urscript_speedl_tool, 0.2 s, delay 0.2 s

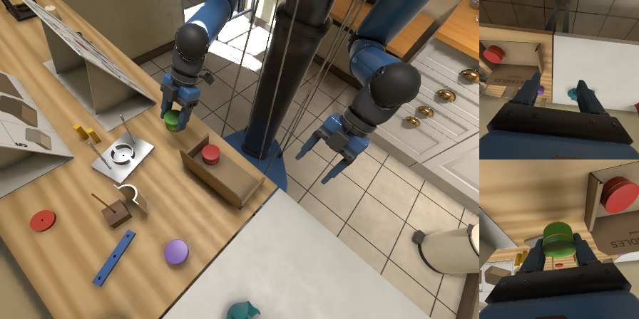R -126 526 413, -26 91 -33, 78 0 -63, 55. L 238 440 242, -31 91 -29, 67 0 -74, 70. Base. Camera 634, 11 87 49, 99 -13 0

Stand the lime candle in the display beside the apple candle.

speedl(in_tool([-0.007, 0.108, 0.002, -0.29, -0.01, -0.63]), a=5) # right
rq_move(132) # right
speedl(in_tool([0.000, 0.000, 0.000, 0.00, 0.00, 0.00]), a=5) # left
rq_move(65) # left
set_base([0.000, 0.000, 0.00])
